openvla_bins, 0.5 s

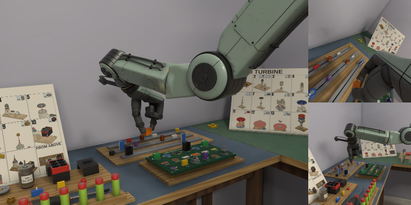R -21 85 948, 7 98 21, 75 -19 63, 12, tips 19 33 149, 21 74 150, 9 54 76, -13 51 68. Base. Camera 1104, -4 -98 -18

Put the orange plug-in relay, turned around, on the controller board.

149 127 119 125 28 110 0 128 128 128 128 128 128 128 128 128 128 128 128 128 128 128
